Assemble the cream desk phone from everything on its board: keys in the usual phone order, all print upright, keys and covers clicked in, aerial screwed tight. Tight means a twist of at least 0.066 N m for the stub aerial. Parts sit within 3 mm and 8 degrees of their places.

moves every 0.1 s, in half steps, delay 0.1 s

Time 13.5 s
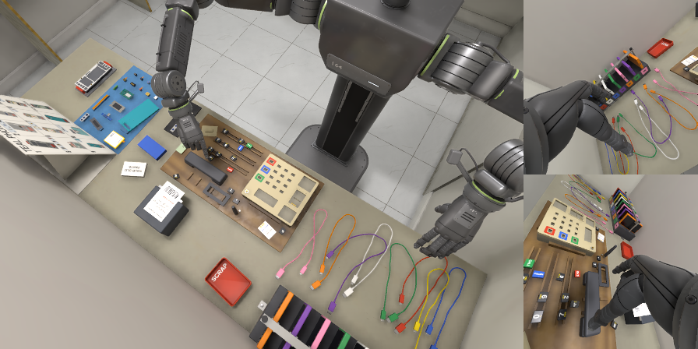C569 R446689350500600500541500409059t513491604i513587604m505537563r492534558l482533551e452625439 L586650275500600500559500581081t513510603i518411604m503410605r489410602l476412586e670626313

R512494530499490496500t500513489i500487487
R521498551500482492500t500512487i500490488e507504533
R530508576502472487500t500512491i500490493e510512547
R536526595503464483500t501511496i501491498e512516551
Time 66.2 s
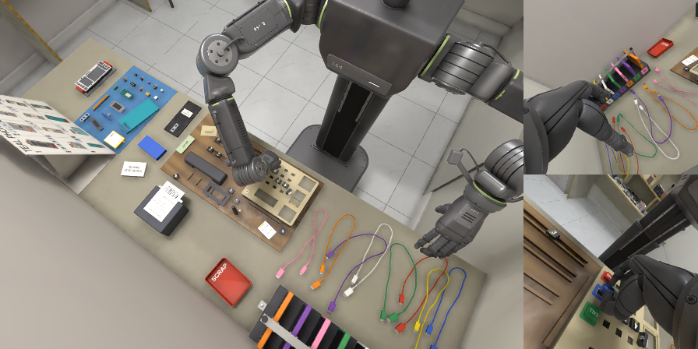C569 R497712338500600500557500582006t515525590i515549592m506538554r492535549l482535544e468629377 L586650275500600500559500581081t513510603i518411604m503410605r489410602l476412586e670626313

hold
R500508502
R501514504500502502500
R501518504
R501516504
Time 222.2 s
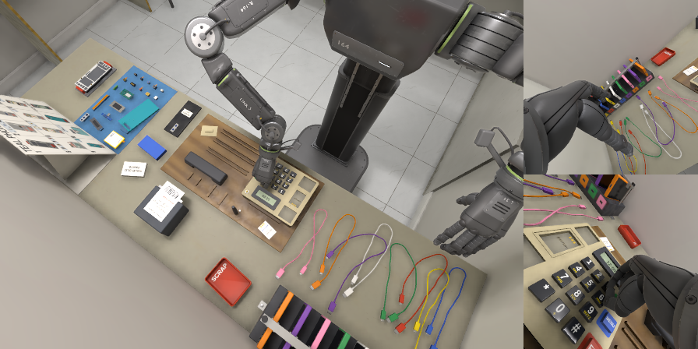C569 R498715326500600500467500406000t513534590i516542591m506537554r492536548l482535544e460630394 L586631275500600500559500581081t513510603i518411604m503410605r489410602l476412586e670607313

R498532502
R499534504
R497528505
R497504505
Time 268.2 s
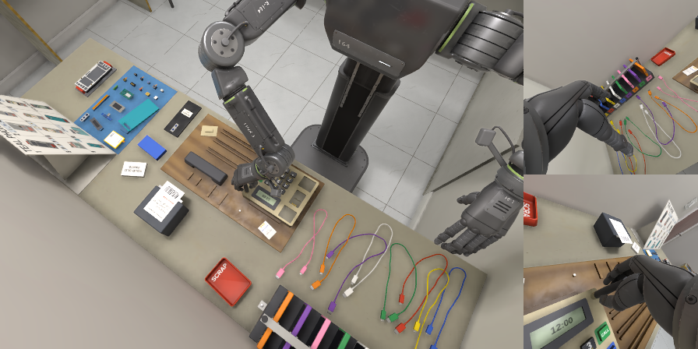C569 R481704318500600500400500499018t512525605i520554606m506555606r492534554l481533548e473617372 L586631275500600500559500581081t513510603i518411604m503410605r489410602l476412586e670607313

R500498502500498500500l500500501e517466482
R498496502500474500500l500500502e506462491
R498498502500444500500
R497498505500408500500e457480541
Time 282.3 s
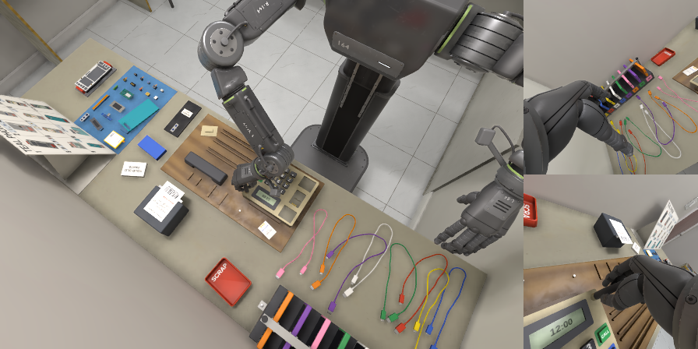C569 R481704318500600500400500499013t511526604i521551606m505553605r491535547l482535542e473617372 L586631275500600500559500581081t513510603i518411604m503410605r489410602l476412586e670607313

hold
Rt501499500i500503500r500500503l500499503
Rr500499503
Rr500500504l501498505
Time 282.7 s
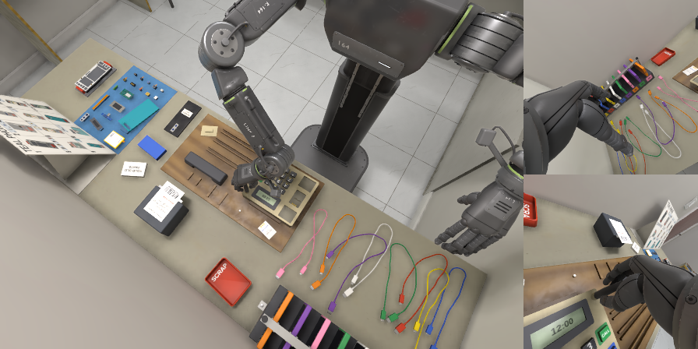C569 R481704318500600500400500500017t511524604i521554606m505554605r491535549l481535544e473617372 L586631275500600500559500581081t513510603i518411604m503410605r489410602l476412586e670607313

Ri499500500r500500503l500499502
Rr500500503l501498503
Rl501499502
Rr500500502
Rl500500501
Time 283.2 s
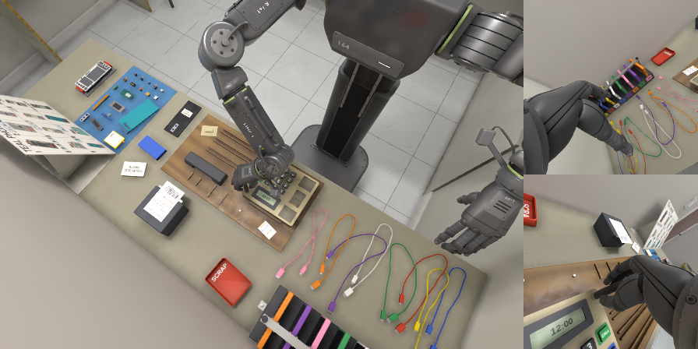C569 R481704318500600500400500500018t512524604i520555606m505554605r491535554l482532549e473617372 L586631275500600500559500581081t513510603i518411604m503410605r489410602l476412586e670607313

R499498504500496500500r500500501l500500501e502496498
R501500504500476500500e496478503
R501500504500448500500r500499501
R499498504500418500500e471462528
R499498506500394498500e452478553 Le498498498
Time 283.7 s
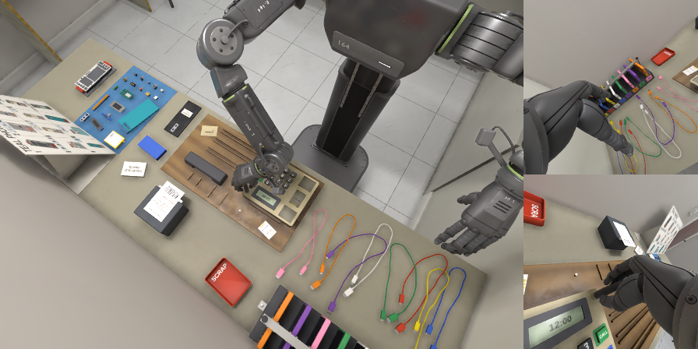C569 R481704318500600500401500488018t512524604i520555606m505554605r491534555l482532550e472615373 L586631275500600500559500581081t513510603i518411604m503410605r489410602l476412586e670607313

R499498506500380498500e434510585
R501500506500374498500e424534609
R497498505498372500500e436532605
R497498505498372500500e451516590
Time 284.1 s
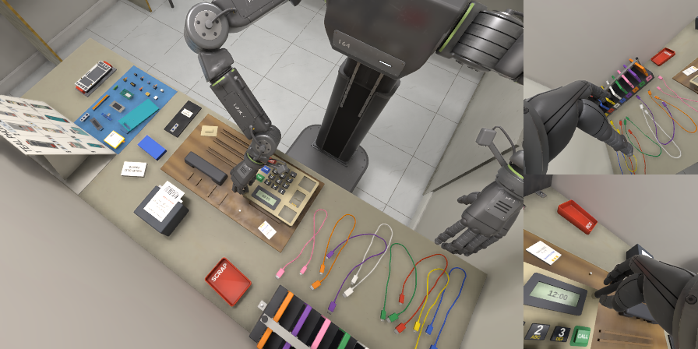C569 R481704318501600501427502431018t512524604i520555606m505554605r491534555l482532550e463614384 L586631275500600500559500581081t513510603i518411604m503410605r489410602l476412586e670606313

R496496503498370500500e468498564
R499498504498374498500e485476528
R498496500496400499500
R498494498495434497500e513452473
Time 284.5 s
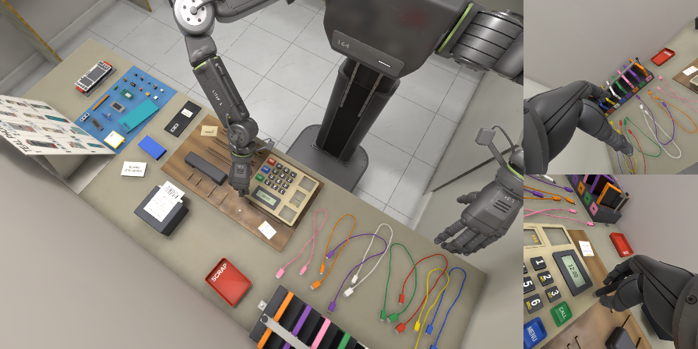C569 R481704319500600503484502401018t512524604i520555606m505555605r491534555l482532550e457615396 L586631275500600500559500581081t513510603i518411604m503410605r489410602l476412586e670607313

R498494498496460499500
R496496501498472500500e516466470
R498498502500474500500e509486482 Le498496498
R500500500500476500500
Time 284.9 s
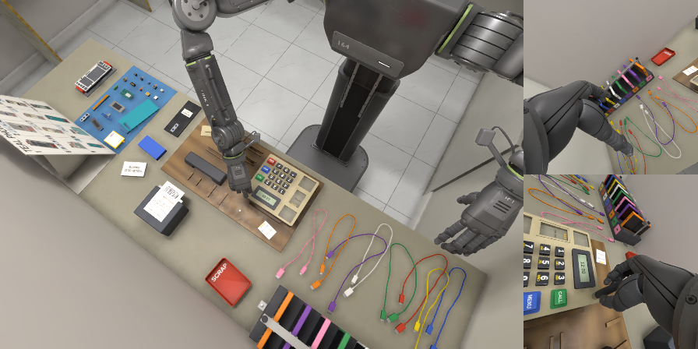C569 R481704318500600500526500403018t512524604i520555606m505555605r491534555l482532550e459608392 L586631275500600500559500581081t513510603i518411604m503410605r489410602l476412586e670607313

R502500502500474500500
R501498504500474500500
R499498506500472498500e484570542
R499498504498466500500e490574541
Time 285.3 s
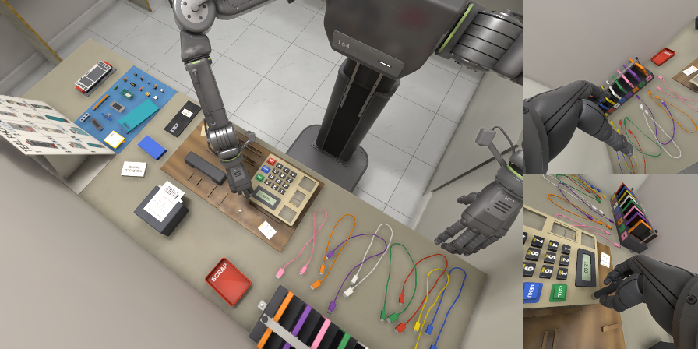C569 R481704318500600501539501408018t512524604i520555606m505555605r491534555l482532550e457613395 L586631275500600500559500581081t513510603i518411604m503410605r489410602l476412586e670607313

R499500504500438500500
R498498502500410500500
R500498502500398498500
R502496502497408496500t501503500i500496500m500496500
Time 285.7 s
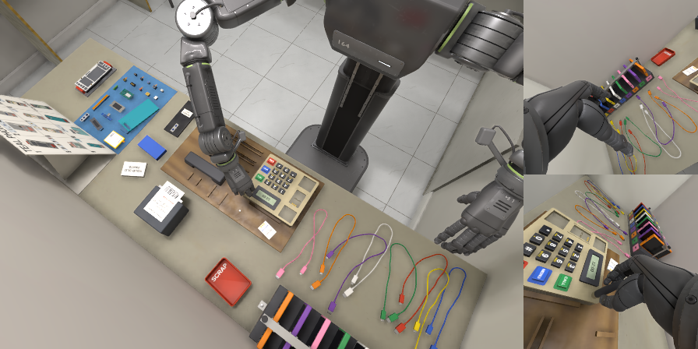C569 R480704318499600502565502424018t512524604i520555606m505555605r491534555l482532550e457625399 L586631275500600500559500581081t513510603i518411604m503410605r489410602l476412586e670607313

R502498502497440496500t501505500i500494500m500495500
R503498504498470498500i500494500m500495500
R501498504t500503500i500498500m500498500
Rt500504499i500498499m500498499
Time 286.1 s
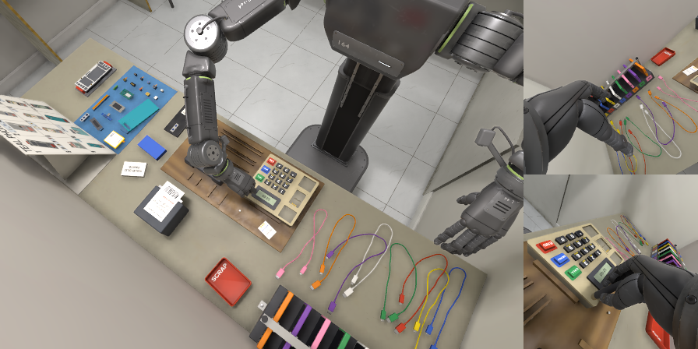C569 R481704318501600500590500456010t513528605i520550606m505550606r491534555l482532550e461631394 L586631275500600500559500581081t513510603i518411604m503410605r489410602l476412586e670607313

Rt501507497i500497498m500497498r500500497l501501498
R498498502500506500500t501504499i500498499m500498499
R498498502500528500500t501505499i499496499m500496499l501500498e489486517
R499498504500556502500r500500498l500500498
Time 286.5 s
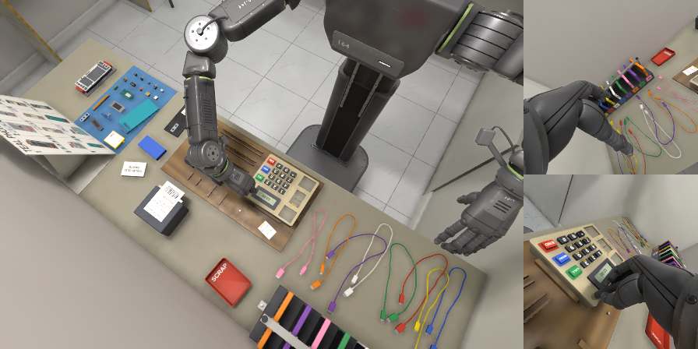C569 R481704318500600500590500456008t513529604i520549605m505550605r491534553l482533548e461631394 L586631275500600500559500581081t513510603i518411604m503410605r489410602l476412586e670607313

R499498504500584502500
R499500504500602502500t500506498r500501498
R501500504498598498500i499495499m499495498l500501499e484424503
R501498504498584498500t500506498i499494498r500501498l500501499e493424487
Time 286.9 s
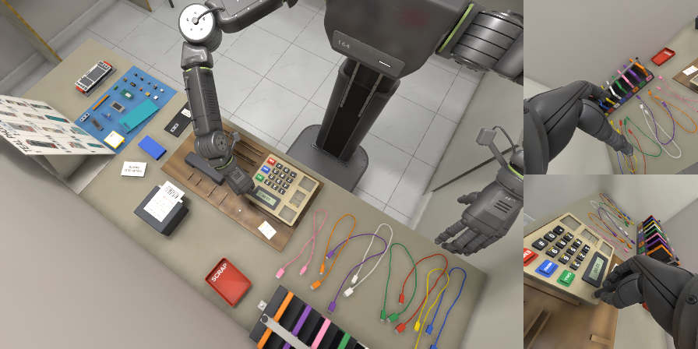C569 R480704318498600502566502425008t513530604i520550606m506550606r492534551l482533546e457626399 L586631275500600500559500581081t513510603i518411604m503410605r489410602l476412586e670607313

R503498505497570496500l500501498e497458495
R503500505497566496500r500501498e494516522
R503500505498582498500
R501500504498604500500
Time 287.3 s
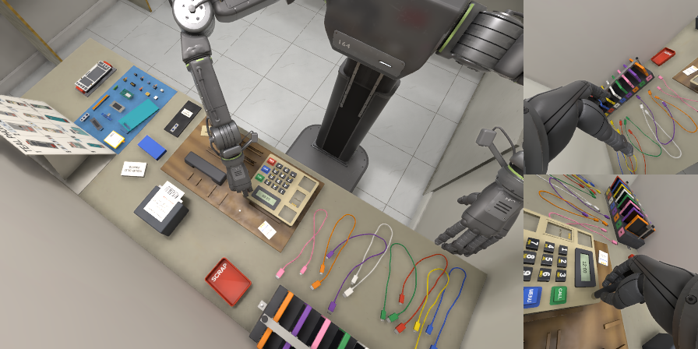C569 R481704318500600501526501404007t512529604i520549605m505550606r492535549l482534544e456618399 L586631275500600500559500581081t513510603i518411604m503410605r489410602l476412586e670607313

R498498502498622502500
R498496502496630503500e525572483
R498498502496632503500e533550452
R498498502496630503500t502506499m500493497e539530431
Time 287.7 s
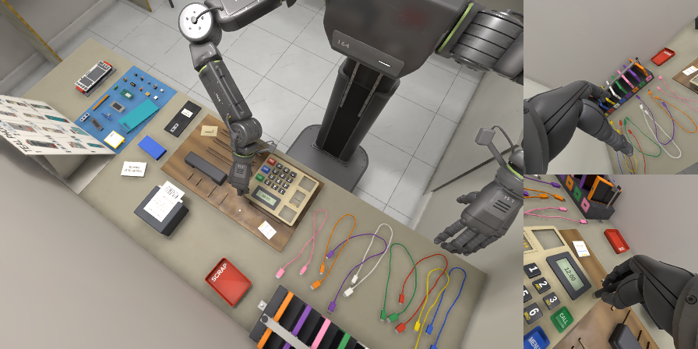C569 R481704318501600502465502406007t512530604i520549605m505551606r492536548l482534544e457631403 L586631275500600500559500581081t513510603i518411604m503410605r489410602l476412586e670607314

R502500502500630500500e545476393
R502500502500626502500e559412357
R499498504500616502500e568388355
R495496505501600506500t504504499i499498500m500494498e573402379
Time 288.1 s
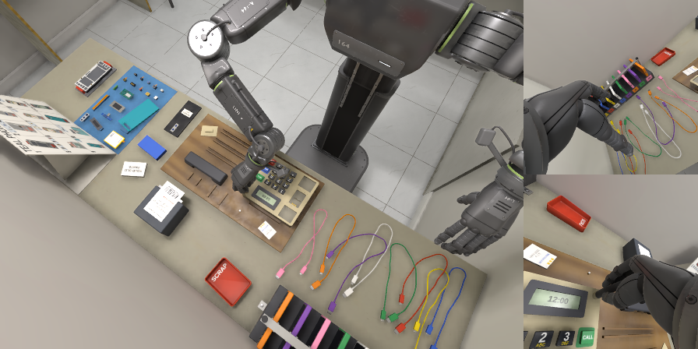C569 R482704318502600500411502454007t510531604i520548605m505552606r492536548l482534544e464630388 L586631275500600500559500581081t513510603i518411604m503410605r489410602l476412586e670607313

R495494505501570504500t502501500i500499500m500497499e554440426
Rt500499500i500501500m499500500
Rt500499500i500502500m500501500
Rt500498500i500504500m500501500
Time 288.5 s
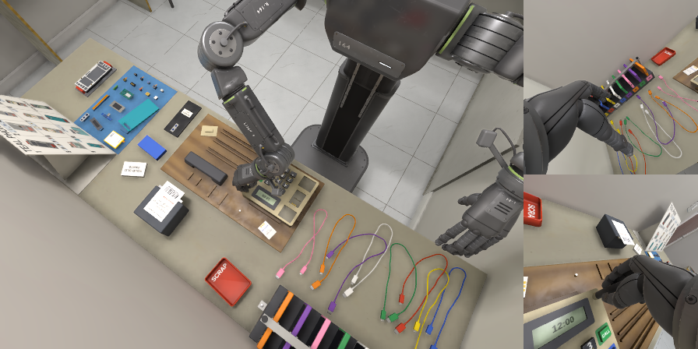C569 R481704318500600499400500498008t510529604i520547605m505553606r492536548l482534544e472617373 L586631275500600500559500581081t513510603i518411604m503410605r489410602l476412586e670607313

R499498504t500498500i500504500m500502500
Rt500497500i500505500m500503500
Rt500498499i500503500
Rt501498499i500502500r500500501l500500501
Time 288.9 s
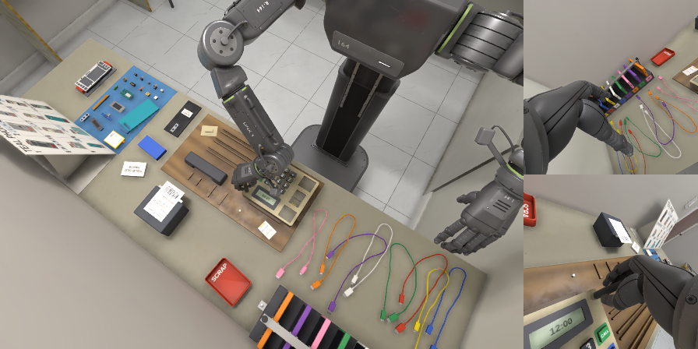C569 R481703318500600500400500500014t510526605i520552605m505555606r492536548l482534544e473617372 L586631275500600500559500581081t513510603i518411604m503410605r489410602l476412586e670607313

Rt502499500i500501500m500500499r500498503l501498502
Rm500499499r500498503l501499505
Rr500498503l500499504
Rr500499503l500500503
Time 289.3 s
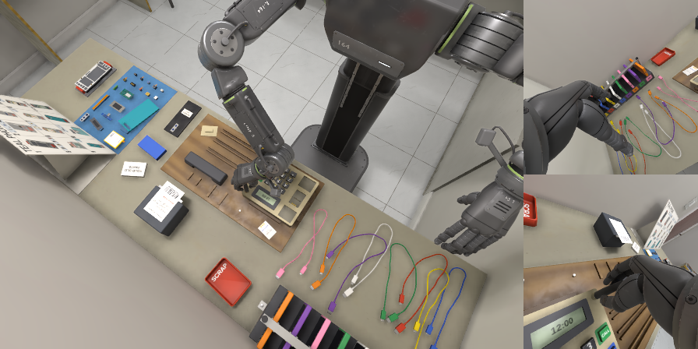C569 R481704318500600500400500499018t511524604i520554605m505555605r492534551l482533546e473617372 L586631275500600500559500581081t513510603i518411604m503410605r489410602l476412586e670607313

Rr500500502
Rr500500502l500500501
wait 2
R500500502500470500500r500501501e498478500
R498500502500438500500
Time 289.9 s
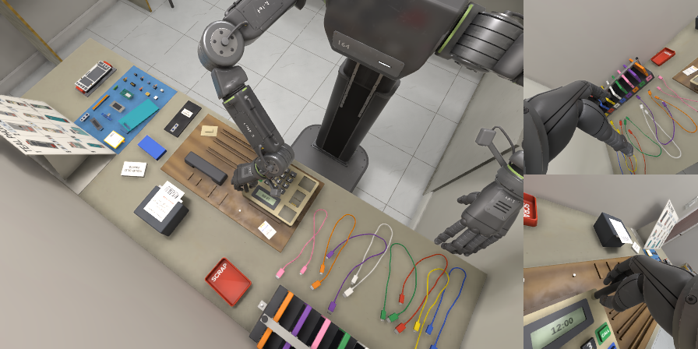C569 R481704318500600500400500499018t512524604i520554605m505555605r492533554l482533550e473617372 L586631275500600500559500581081t513510603i518411604m503410605r489410602l476412586e670607313

R499498504500402500500
R499500506500380500500e442490567
R499498506500380500500e432510587
R499498506500394500500t501503500i500498500m500497500e437526591
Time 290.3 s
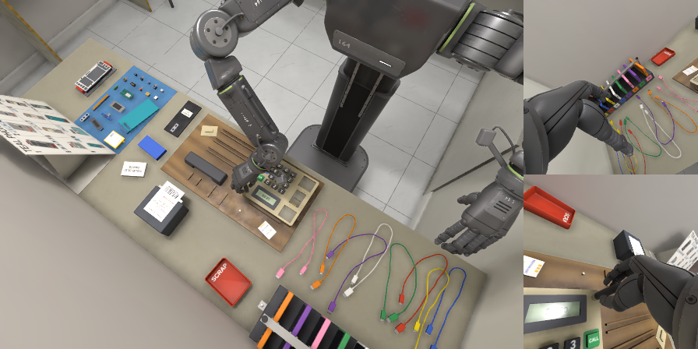C569 R481704318500600500407500464018t512524604i520554605m505555605r492534555l482533550e468612377 L586631275500600500559500581081t513510603i518411604m503410605r489410602l476412586e670606313

R499496504498428500500t501505500i500496500m500495500
Ri500496500
Rt500504500i500495500m500495500
Rt500503499i499500500m500499499
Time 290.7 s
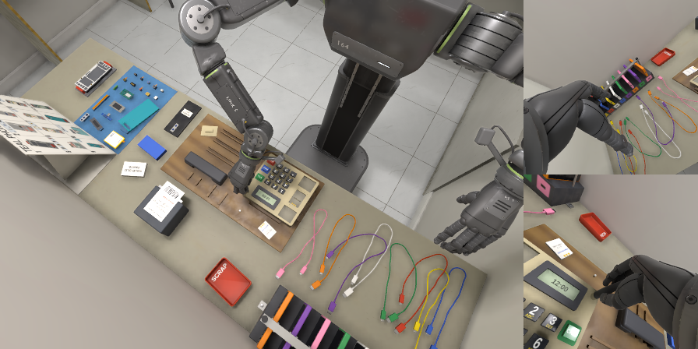C569 R481704318500600500442500419011t513528605i520551605m505551605r492534555l482533550e460615388 L586631275500600500559500581081t513510603i518411604m503410605r489410602l476412586e670608313

Rt501509497i499497499m500497498r500500498l501500499
Rt502516494i498495497m500494496l501500498
Rt502516494i499494498m500493497r500500497
R498498502500502500500t501514495l501500498
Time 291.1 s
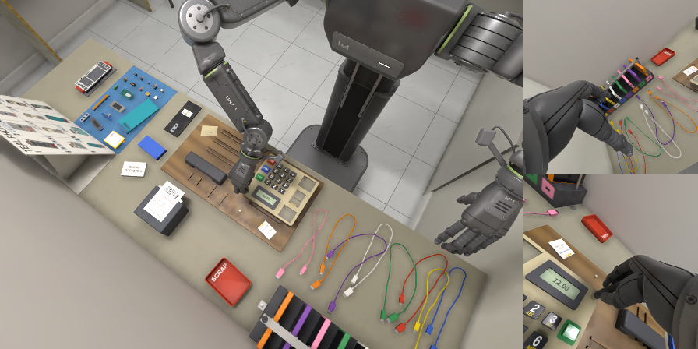C569 R481704318500600500443500418007t513529604i520549605m505550604r492534554l482533549e460615389 L586631275500600500559500581081t513510603i518411604m503410605r489410602l476412586e670607313

R498498502500512500500t501511497i500496499m500495499r500500498l501500498
R500498502500526500500m500495498r500500498
R500500502500542500500r500500498l500500498
R500500502500554500500t501511496r500500498l500500498
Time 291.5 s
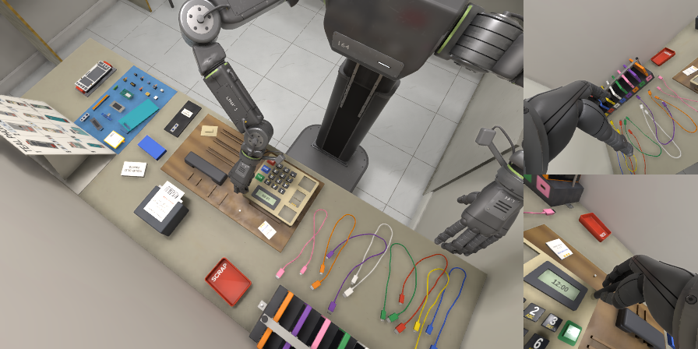C569 R481704318500600500438500421007t513530604i520549605m505549605r492534551l483533546e460616388 L586631275500600500559500581081t513510603i518411604m503410605r489410602l476412586e670607313

R500500502500560500500r500500498
R500500502500562500500e526520466
R500498502500562500500e532504457
R498500502500562500500t505511496m499493497r499501499l500501499e537486450
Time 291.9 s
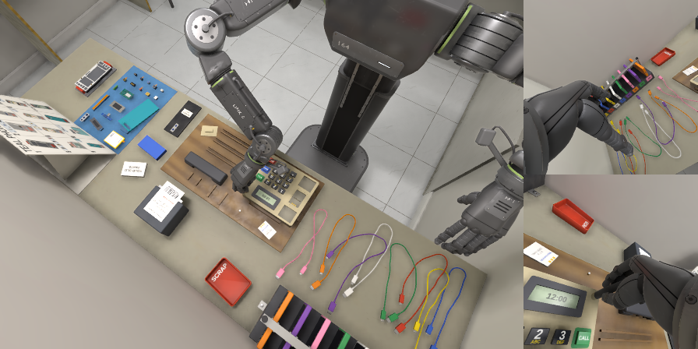C569 R481704318500600500416500445007t510530604i520548605m506550605r492534549l483533545e463619384 L586631275500600500559500581081t513510603i518411604m503410605r489410602l476412586e670607313

R498498502500564500500e542480444
R498498502500562502500t507512496i499497499m499492497r500501499e544476446
R498498502500556502500t508514495m499491496r500501499l500501499e545476450
R498498502500546502500t507511497m500493497e540482457
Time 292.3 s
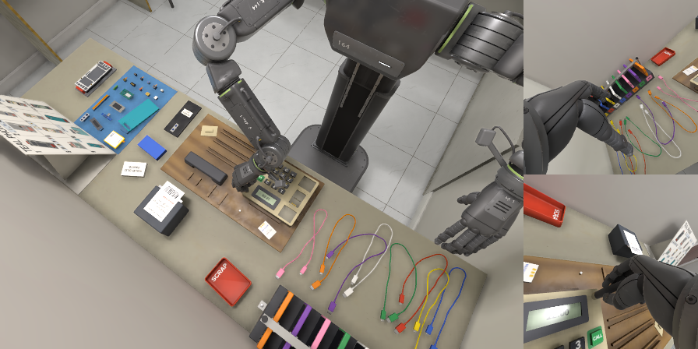C569 R481704318500600500402500478006t509530603i520547604m505550605r492534548l482534544e469617376 L586631275500600500559500581081t513510603i518411604m503410605r489410602l476412586e670607313

R498498502500532500500t503504499i500499500m500498499
Rt501499500i500501500m500501500r500499501l500499501
R499498504t502498500i500503500m500501500
Rt502498500i500504500m500502500
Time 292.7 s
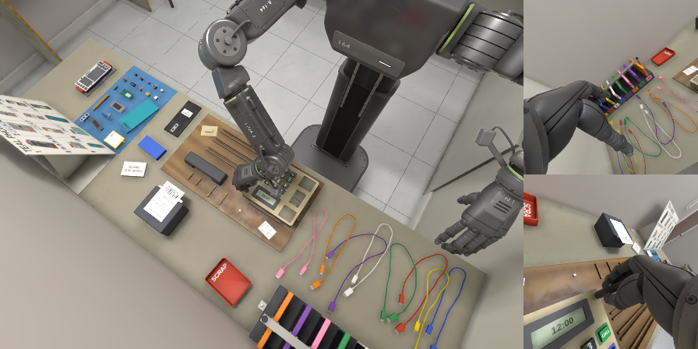C569 R481704318500600500400500499006t507530603i520546604m505551605r492535548l482535543e474614371 L586631275500600500559500581081t513510603i518411604m503410605r489410602l476412586e670607313

Rt502498500i500504500m500502500
Rt501498500i500503500
hold
Rt502498501i500502501m500501500r500500502l500500501
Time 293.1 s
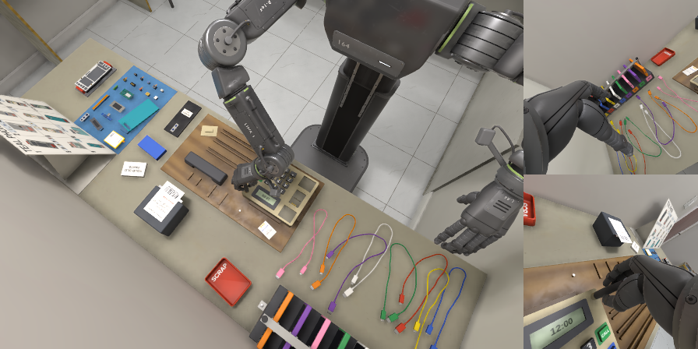C569 R481704318500600500400500500013t509527603i520551604m505554605r492534549l482534544e474614371 L586631275500600500559500581081t513510603i518411604m503410605r489410602l476412586e670607313

Rt503498501i500502501r500500503l500500503
Ri500502501r500499503
Rt502499500r500499503l501498503
Rr500500502l501499502
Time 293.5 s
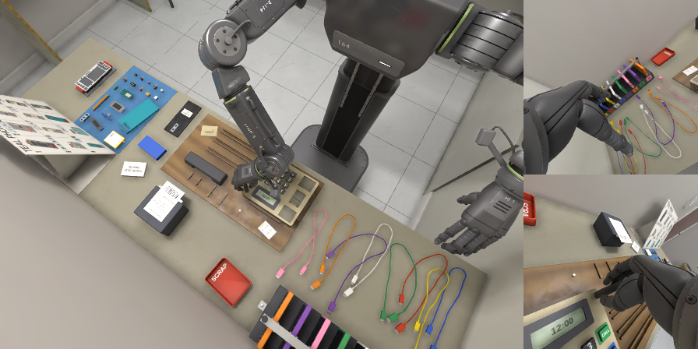C569 R481704318500600500400500500017t512525604i520554605m505554605r492533552l482533547e474614371 L586631275500600500559500581081t513510603i518411604m503410605r489410602l476412586e670607313

Rr500500502l501499502
Ri500501500l500501502
R500496502r500500502l500500501
R500490502
R500480502r500501501l500500501
R498468502e498472500
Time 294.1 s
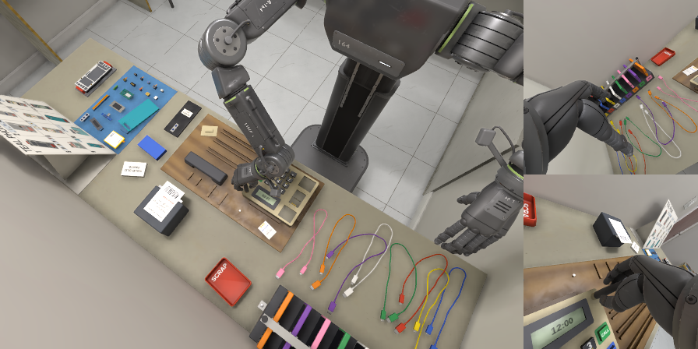C569 R481703318500600500400500500018t512524604i520555605m505554605r492533555l482532550e474614371 L586631275500600500559500581081t513510603i518411604m503410605r489410602l476412586e670607313

R498448502e505448495
R500422502e504426499
R514422479500494500500e518434488
R537446441499482496500e539462470
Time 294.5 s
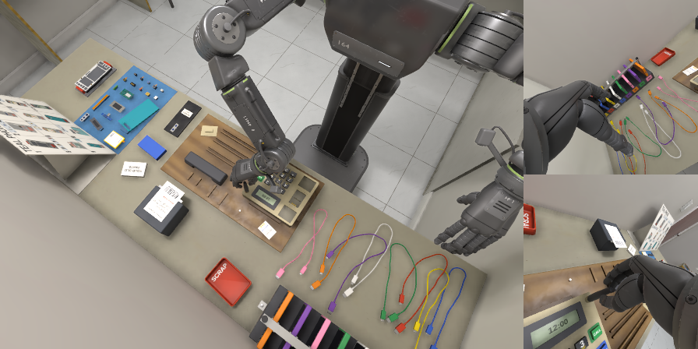C569 R481696318500600500400500500018t512524604i520555605m505554605r492534555l482533550e474607371 L586631275500600500559500581081t513510603i518411604m503410605r489410602l476412586e670607313

R558484404501472494500
R570514386500464492500
R570542386500462492500
R563568397498462492500e567596458
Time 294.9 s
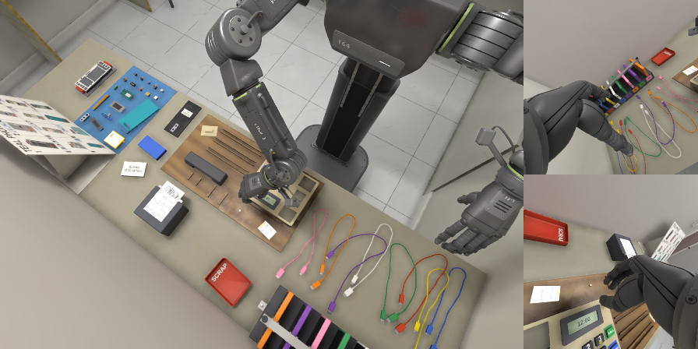C569 R490691302503600501401503485018t512524604i520555605m505554605r492534555l482533550e482604364 L586631275500600500559500581081t513510603i518411604m503410605r489410602l476412586e670607313

R549584421499464494500e556614474
R532592448499468494500e541620490
R519584474499476496500e527604505
R508570490499482496500e517584511
